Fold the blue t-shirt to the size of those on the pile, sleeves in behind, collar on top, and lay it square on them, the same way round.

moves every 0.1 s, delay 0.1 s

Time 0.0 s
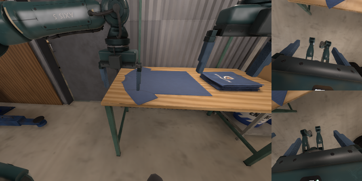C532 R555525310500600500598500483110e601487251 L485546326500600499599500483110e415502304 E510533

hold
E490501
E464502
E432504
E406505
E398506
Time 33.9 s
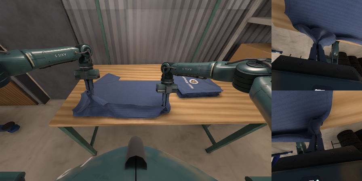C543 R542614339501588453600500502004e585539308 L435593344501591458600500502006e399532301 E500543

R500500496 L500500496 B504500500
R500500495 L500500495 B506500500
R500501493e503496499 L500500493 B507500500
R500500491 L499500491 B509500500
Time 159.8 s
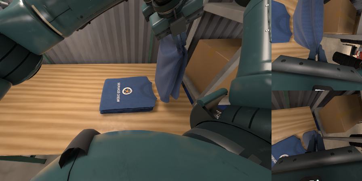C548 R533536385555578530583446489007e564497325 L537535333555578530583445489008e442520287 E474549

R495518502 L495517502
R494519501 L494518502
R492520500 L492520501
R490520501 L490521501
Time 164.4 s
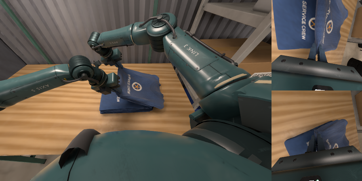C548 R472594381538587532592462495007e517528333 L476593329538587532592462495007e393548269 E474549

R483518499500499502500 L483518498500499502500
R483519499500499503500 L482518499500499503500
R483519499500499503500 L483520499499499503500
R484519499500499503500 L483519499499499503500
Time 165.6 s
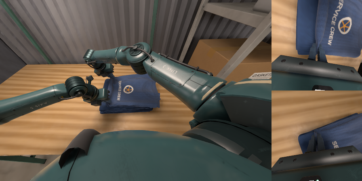C548 R455614380529590532595470498007e502544325 L460613327528590532596471498008e387555261 E474549

hold
hold
R500500500
hold
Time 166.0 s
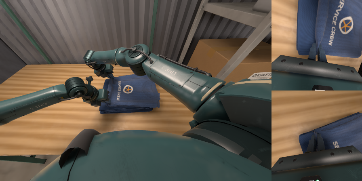C548 R455614380528590532596471498007e502544325 L460613327529590532596470498008e387555261 E474549

hold
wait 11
R497502500 L496502500499499501500
R494503500500499502500 L494503499499499502500
R491505499 L491505499500499502500
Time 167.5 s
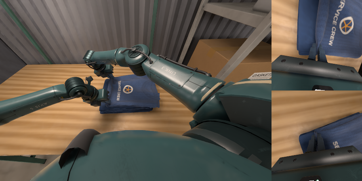C548 R454614380528591532596471499007e501545324 L458614327527591532596471499008e387555261 E474549

R490506499500499503500 L491506499500499502500
R490508499500499503500 L491507499500499503500
R492508500499499503500 L492507500499499504500
R493509499499499504500 L493508500499499504500
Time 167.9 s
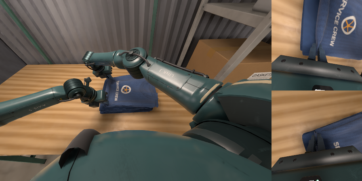C548 R451616380525591532597474499007e499547322 L456615327524591532597474500008e386555261 E474549

R493509499 L493508500499499503500
R494509499499499503500 L494508500
hold
hold
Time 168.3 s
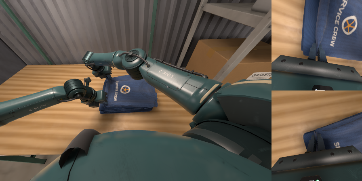C548 R451616380523592533597476500007e499547323 L455615328523592533597475500008e385555261 E474549

hold
hold
hold
hold
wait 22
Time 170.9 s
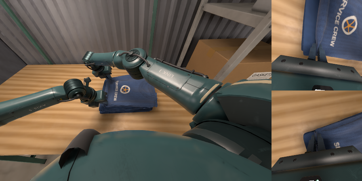C548 R450616380522592533597476500007e499547323 L455615328523592533597476500008e385555261 E474549

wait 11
R499504499 L499503500
R500499499 L500499500
R499498500499499502500 L499497500499500503500
R497498500499499503500 L497496500499499503500
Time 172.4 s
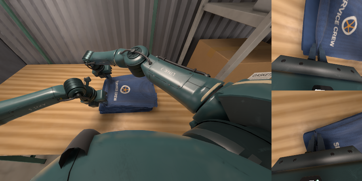C548 R451615379522592532597477501007e501545324 L455614327522592532597477501008e386554261 E474549

R496499500 L497498500
L498500500500500501500
R499501500
hold
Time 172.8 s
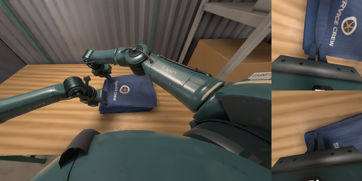C548 R450614379520593532598479501007e502544325 L454614327520593532598479501007e386553261 E474549

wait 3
R497501500500500501538 L498500500500499502538
R495500500500499503500 L495500500500499503500
R493500499500498505500 L493500500499498505500
R493499500500498506500 L492500499499498505500
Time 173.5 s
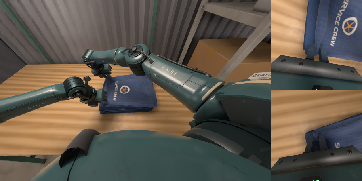C548 R449614379517593532598481502025e503544326 L453614327517593532598481502025e386552262 E474549

R493500499499499505500 L493499499500499505500
R493500499499499504500 L493500499500499504500
L496500500500499503500
hold
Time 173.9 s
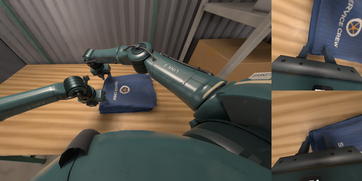C548 R446614379510594531599488504045e504543326 L450614326510594532599488505045e387551262 E474549

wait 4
R500501500
hold
hold
hold
R500494500500499501515 L500495500500501500514
R499488500 L500488500500502501500
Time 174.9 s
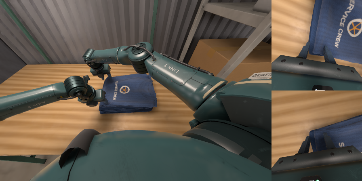C548 R446614379510594531599488504045e505543327 L450613327509594532599489505045e387550262 E474549

R499482500500500502500 L499482500500502501500
R499479498 L499481499499502501500
R500476499500499502500 L498478500500503502500
R500474499500499502500e507479504 L498477500499503502500
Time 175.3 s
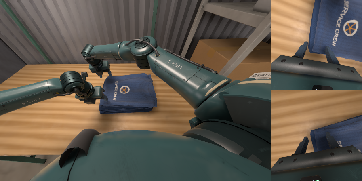C548 R445606379508595531599490505060e508537329 L449606326509595531599490502059e386546263 E474549

R501472498499500502500e508479503 L496476499498502502500
R501470498498501502500 L493476498497500502500
R503470497497501502500 L490475496497500502500
R505469496497501502500 L488475494497500502500
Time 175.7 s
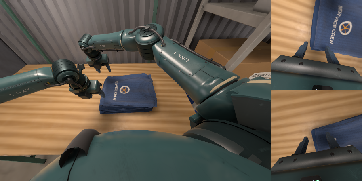C548 R446595378505595530600494505060e511529330 L447596326507596528600493500059e385540262 E474549

R507469496497501501500 L485475491497499502500
R507469495497501502500 L482476489497499502500
R509471494497501502500 L480478488497499502500
R510471494498501502500 L479479487496500502500
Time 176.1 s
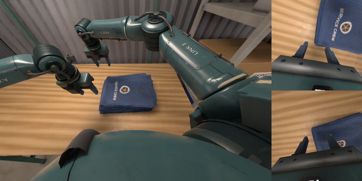C548 R449582376502597526600497504060e517522331 L441586322504597525600496501059e382534258 E474549

R511474494498501501500 L479481486496500502500
R511475494498501501500 L478483485497499502500
R510478494498501501500 L478486486498499501500
R510481495498501501500 L480488487498500501500
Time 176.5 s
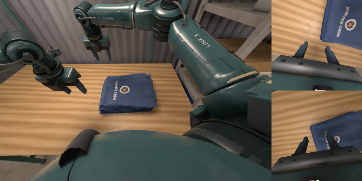C548 R453571374501597523600499503060e523516332 L432578316501598520600499502059e378531251 E474549

R509484496498501501500 L483490489498500501500
R508487496 L486492490498500501500
R504492497499500500500 L491496494
R501498499
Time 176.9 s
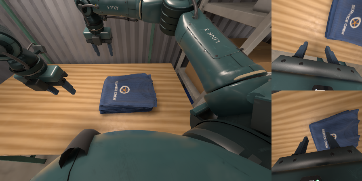C548 R457564372500598521600500501060e527513332 L425574312500598518600500501059e375530246 E474549

hold
hold
hold
L500500500
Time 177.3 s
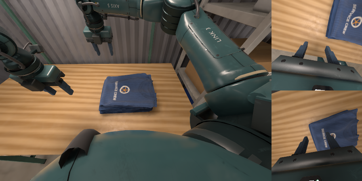C548 R456564372500598521600500502060e527513332 L425574312500598518600500501059e375530246 E474549

R498499498500500500540 L498499498499500500540
R494497493499500500540 L495496494499500500540
R489494488499500500540 L490494490499500500540
R485492485499500500540 L487493487498500500538
R483491483498500500500 L485492485
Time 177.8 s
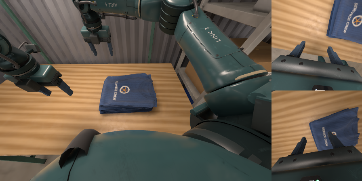C548 R454563369500598520600500502078e525513331 L423573309500599516600500501081e374530244 E474549

R481490481 L484490483498500500500e493494480
R480490479498500500500 L483490482497500500500
R480490479498500500500 L483490482497500500500
R481491481498500500500 L483490482497500500500
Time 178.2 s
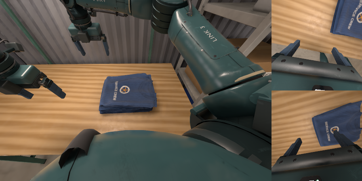C548 R446559361500599517600500501109e516511327 L415569302500599513600500501110e371528234 E474549

R482491482498500500500 L484491484
R484492484 L486492486498500501500
R487494486499500500500 L488494488498499501500
R491496491 L492495492498500500500
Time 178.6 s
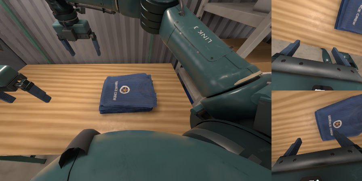C548 R439555354500599515600500502109e511510324 L410565296500599510600500501110e370528229 E474549

R496498496
hold
hold
hold
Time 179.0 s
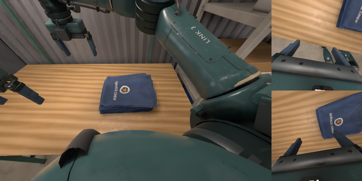C548 R437554352500599514600500501109e509510323 L407564294500600509600500501110e369527227 E474549

R500500500499500500500
hold
hold
hold
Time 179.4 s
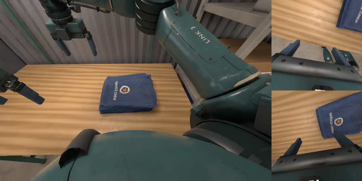C548 R437554352500599514600500501109e509510323 L407564294500600509600500501110e369527227 E474549

hold
hold
hold
hold
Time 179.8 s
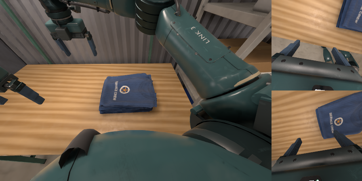C548 R437554352500599514600500501109e509510323 L407564294500600509600500501110e369527227 E474549

hold
hold
hold
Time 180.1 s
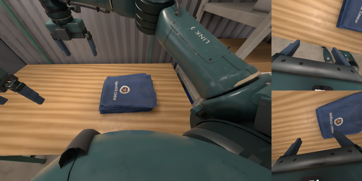C548 R437554352500599514600500501109e509510323 L408564294500600509600500501110e369527227 E474549

hold
hold
hold
hold
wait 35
done
